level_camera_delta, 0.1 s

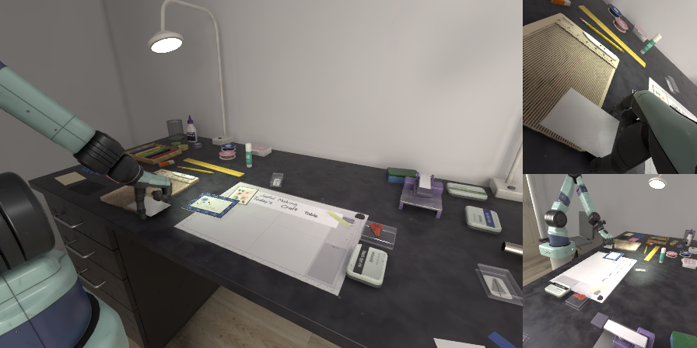R -307 390 634, 0 100 1, 52 -1 85, 50, tips 15 1 125, 15 89 126, 6 44 68, -10 40 60, -21 39 55. Camera 404, -1 41 91, 100 2 0

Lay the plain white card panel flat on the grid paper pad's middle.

R500500500500500500497t500503500i500501500m500500499r500502500l500501500
